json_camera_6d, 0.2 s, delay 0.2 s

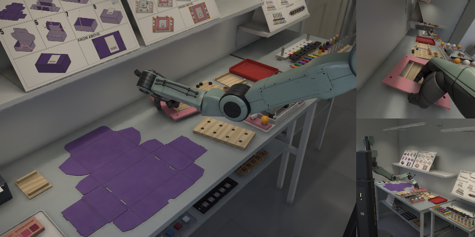R -57 -57 1487, -19 56 81, 85 -32 42, 18, tips 20 30 148, 21 84 150, 8 52 85, -13 48 75. Base. Camera 1623, -2 -82 -57
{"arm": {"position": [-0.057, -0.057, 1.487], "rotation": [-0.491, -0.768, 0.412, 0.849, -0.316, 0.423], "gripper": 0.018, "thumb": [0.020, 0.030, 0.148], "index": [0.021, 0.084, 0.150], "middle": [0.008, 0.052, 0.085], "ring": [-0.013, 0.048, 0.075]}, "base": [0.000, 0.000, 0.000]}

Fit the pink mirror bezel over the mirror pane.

{"arm": {"position": [-0.048, -0.093, 1.459], "rotation": [-0.491, -0.768, 0.411, 0.849, -0.316, 0.424], "gripper": 0.004, "thumb": [0.022, 0.060, 0.139], "index": [0.025, 0.055, 0.141], "middle": [0.008, 0.052, 0.080], "ring": [-0.013, 0.050, 0.071]}, "base": [0.000, 0.000, 0.000]}
